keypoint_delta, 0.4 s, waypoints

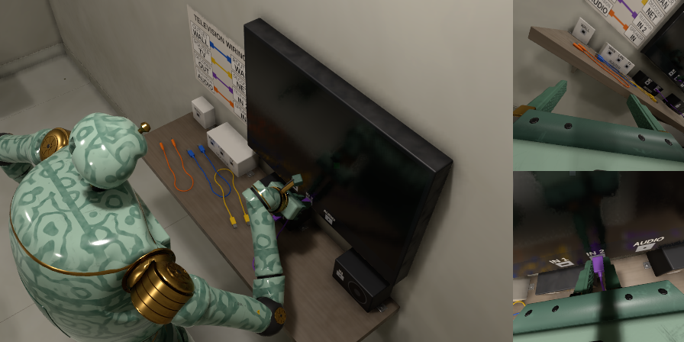R 122 1187 921, 60 65 45, 60 0 -80, 19. L -468 1370 1134, 86 7 51, 50 -38 -78, 110. Base. Camera 2169, -1 75 66, 100 1 0

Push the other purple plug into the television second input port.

R504502502513497487490497517 L502500502500502499500502499 B500500500
